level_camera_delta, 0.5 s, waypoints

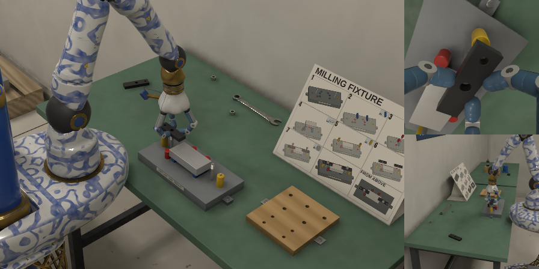R -40 1100 1486, 3 100 0, 74 -2 67, 29, tips 0 -26 133, 17 11 131, -17 11 132. Base. Camera 1196, 2 60 80, 100 -4 0

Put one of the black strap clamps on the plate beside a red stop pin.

R499512500500500500485t500509495i500493498m500493498 B500500500
